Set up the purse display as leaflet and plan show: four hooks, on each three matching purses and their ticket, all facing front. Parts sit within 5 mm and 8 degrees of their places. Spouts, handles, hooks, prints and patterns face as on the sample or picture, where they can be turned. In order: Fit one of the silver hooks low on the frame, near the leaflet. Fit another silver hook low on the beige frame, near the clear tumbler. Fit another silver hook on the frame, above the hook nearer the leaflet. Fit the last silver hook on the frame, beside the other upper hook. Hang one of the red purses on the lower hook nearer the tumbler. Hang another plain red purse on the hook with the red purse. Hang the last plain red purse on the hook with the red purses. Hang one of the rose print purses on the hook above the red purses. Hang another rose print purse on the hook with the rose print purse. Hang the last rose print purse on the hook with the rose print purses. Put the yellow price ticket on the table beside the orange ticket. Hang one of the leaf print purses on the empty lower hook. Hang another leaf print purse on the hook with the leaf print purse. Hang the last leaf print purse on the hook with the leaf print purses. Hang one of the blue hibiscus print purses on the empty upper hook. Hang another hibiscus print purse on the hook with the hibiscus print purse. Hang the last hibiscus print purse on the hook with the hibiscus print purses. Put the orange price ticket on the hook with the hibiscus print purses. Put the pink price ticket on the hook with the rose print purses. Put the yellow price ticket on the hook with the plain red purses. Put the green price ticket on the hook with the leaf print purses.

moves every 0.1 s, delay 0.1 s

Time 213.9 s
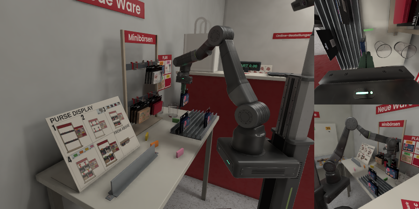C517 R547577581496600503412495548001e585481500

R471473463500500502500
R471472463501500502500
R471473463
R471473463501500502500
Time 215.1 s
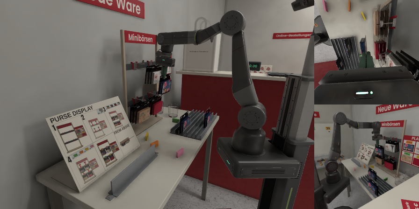C517 R508542533489599507413487548001e587473472

R471473464501499502500
R470475467
R468480478500500502500
R468486491
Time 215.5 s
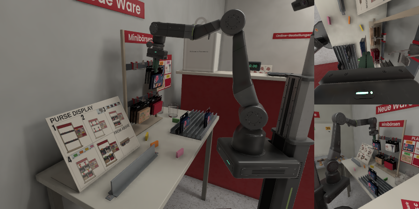C517 R494531519487599508413485547001e582474469

R474493501501500501500
R482498506501500501500
R493499504
hold
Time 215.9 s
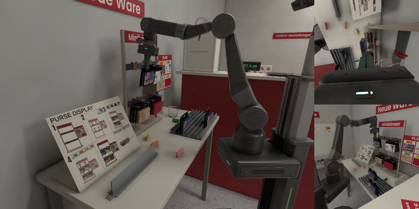C517 R484529519486599509413483547001e574477471

R502498500500500501500
hold
hold
R500500500
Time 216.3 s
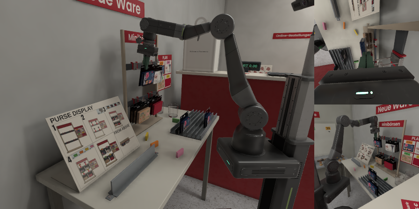C517 R484529520485598508413483547001e574477471

R498500501
R496501503
R494502504
R493503504
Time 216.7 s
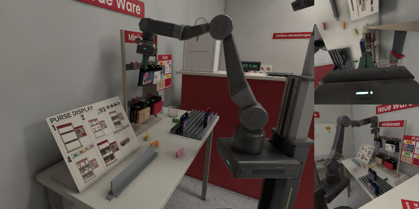C517 R482529521485598508413483547001e572478472

R493503504
R493504504
R493505504
R493504504
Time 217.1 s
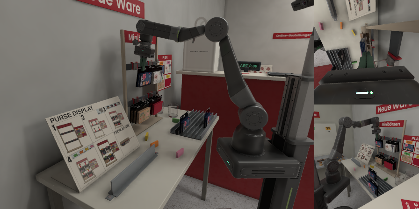C517 R478531523485598508413483547001e568480474

R493503503
R495501502
R498500501
R500499500
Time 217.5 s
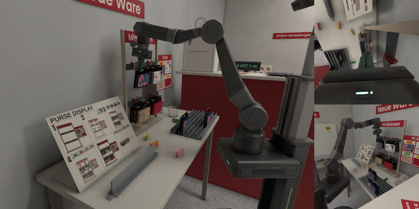C517 R475533525485598508413483547001e565482475

hold
R501499499
hold
hold
hold
R502499499
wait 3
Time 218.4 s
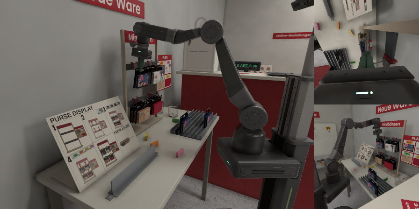C517 R475533525485598508413483547001e565482475

R502499499500500500513
hold
hold
hold
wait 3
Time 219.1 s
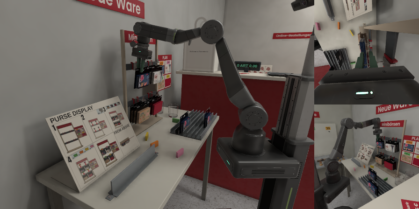C517 R475533525485598508413483547014e565482475

hold
R501495498
R502490497
R503483494
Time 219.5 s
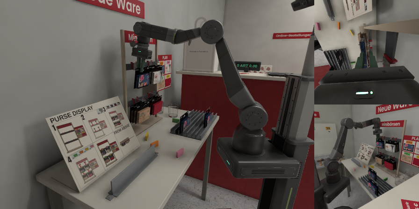C517 R475532524485598508413483547014e565482475

R507479491
R516481487
R526487484500500499516
R534498484499500499500
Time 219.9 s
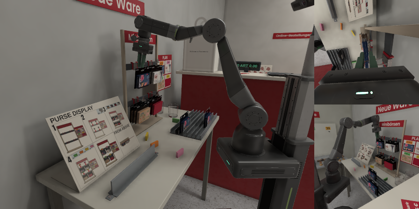C517 R480524520485599508413483547014e572478472

R539512488499500498500
R540526496499500498500
R537536503498500497500
R535541507498500497500
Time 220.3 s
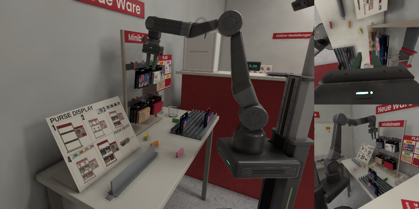C517 R496532517487599507413486547030e585473468

R534542508499500497500
R535542508499500498500
R534542507499500498500
R534542508499500497500
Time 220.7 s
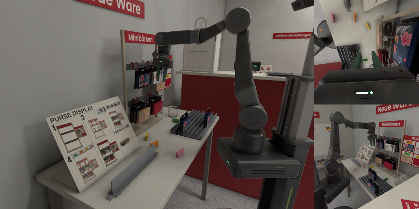C517 R511551520491599504413490548030e592471468

R534542508499500497500
R534543508499500497500
R534542508499500498500
R534542508499500498500
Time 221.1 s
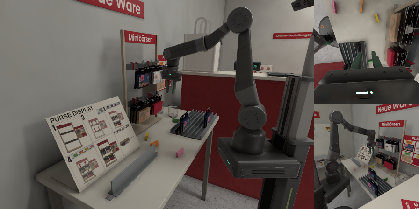C517 R525570524495600503412495548030e593471470

R534542508499500497500
R533541507499500497500
R530538507499500498500
R523528505
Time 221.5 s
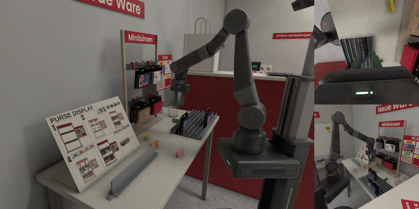C517 R540588528499600500412499548030e590472476

R514517503500500499500
R507507500
hold
R501499499
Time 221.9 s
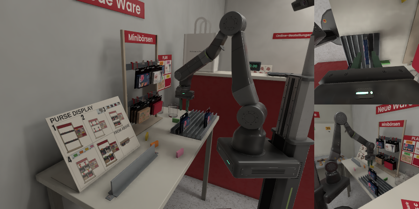C517 R545595529500600500412500548030e589473478

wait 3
R500500499
R499500499
hold
hold
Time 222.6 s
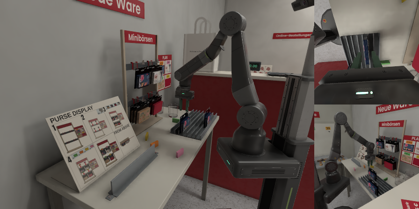C517 R545595529500600500412500548030e589473478

hold
R500503501500500500488
R500509503
R499516504
R498521504
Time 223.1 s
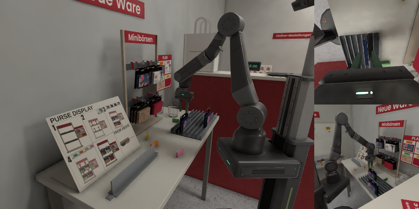C517 R544599530500600500412500548018e586475480

R499522502
R500520500
R501515499
R500508500
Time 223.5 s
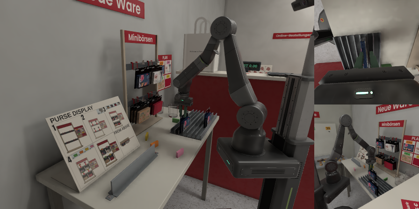C517 R544608531500600500412500548018e580478485

R501504499
hold
hold
R500499499500500500482
hold
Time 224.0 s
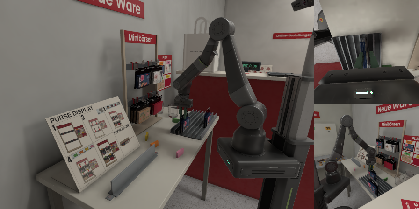C517 R544609531500600500412500548018e579478485

hold
hold
hold
hold
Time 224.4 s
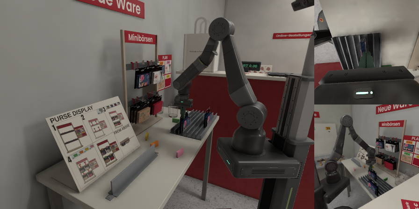C517 R544609531500600500412500548001e579478485

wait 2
R501495500
R501490499
R500482499
R499474497
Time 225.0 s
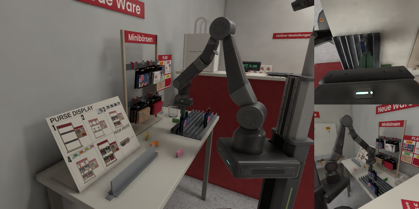C517 R544606531500600500412500548001e582477483

R495467494
R490462489501500501500
R484458485501500502500
R480455483501500503500
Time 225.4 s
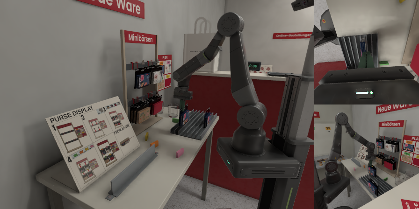C517 R540591528499600501412498548001e590472475

R475456485501500503500
R470458488501500502500
R465460493502500502500
R463461496502500503500
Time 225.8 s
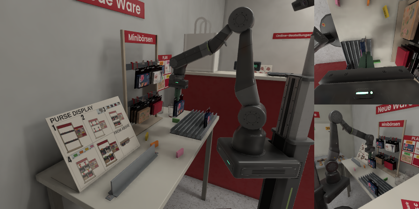C517 R528572522495600503412494548001e594470469

R462461497501500503500
R461461497501500503500
R461462497501500503500
R462461497501500503500
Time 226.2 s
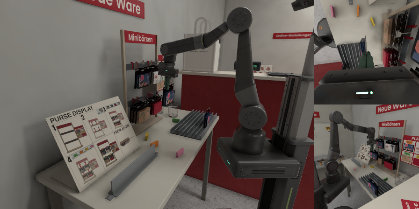C517 R511555521491599505413490548001e590472469

R462461497501500503500
R462462497501500503500
R464463497502500503500
R467465497
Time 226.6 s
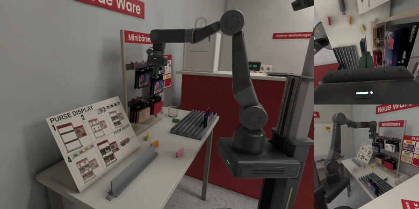C517 R494539520487599507413486547001e581474470

R475474498501500502500
R484484498
R494491499
hold
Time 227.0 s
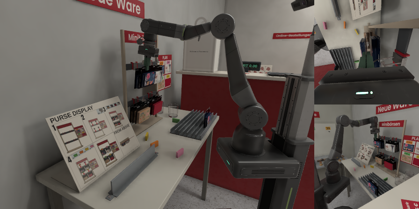C517 R484529520485599508413483547001e574477471

R502499499500500501500
hold
hold
hold
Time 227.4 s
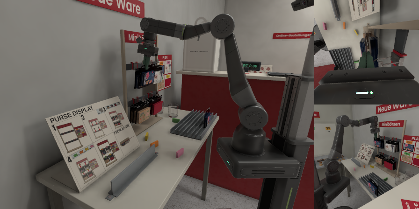C517 R484529520485598508414483547001e575477471

hold
R502499500
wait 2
R502499499
hold
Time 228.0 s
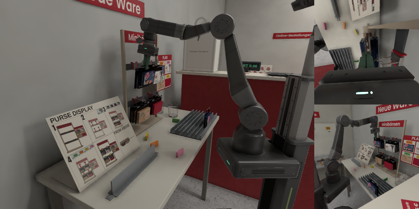C517 R484529520485598508414483547001e575477471

hold
R500499500
R498500501
R496501502
R494502503
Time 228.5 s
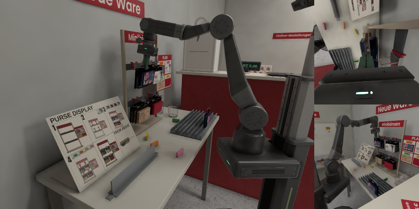C517 R483529521485598508414483547001e573477472

R493503504
R492503504
R493504504
R493505503
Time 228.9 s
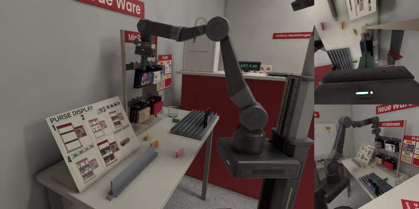C517 R479531523485599508414483547001e569480474

R493504503
R493502503
R495501503
R497500502
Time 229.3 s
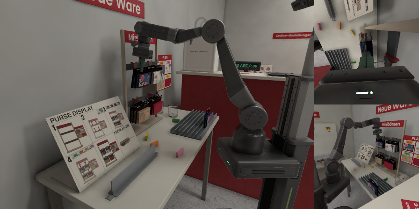C517 R476533524485599508414483547001e566482475

hold
hold
hold
R501499499500500500513
